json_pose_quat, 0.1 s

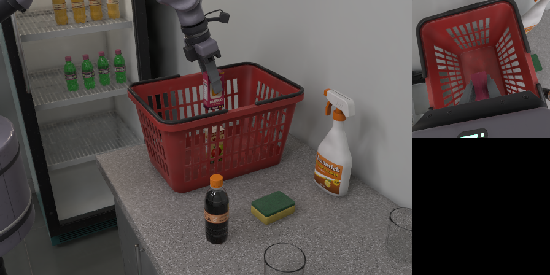R 424 -546 245, 20 -22 -95, -71 -70 1, 27. Camera -675 -883 696, 84 28 -47, 31 -95 -2
{"arm": {"position": [0.424, -0.546, 0.245], "rotation": [0.063, 0.912, -0.382, 0.137], "gripper": 0.027}}

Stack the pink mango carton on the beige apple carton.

{"arm": {"position": [0.432, -0.545, 0.206], "rotation": [0.060, 0.914, -0.376, 0.141], "gripper": 0.024}}
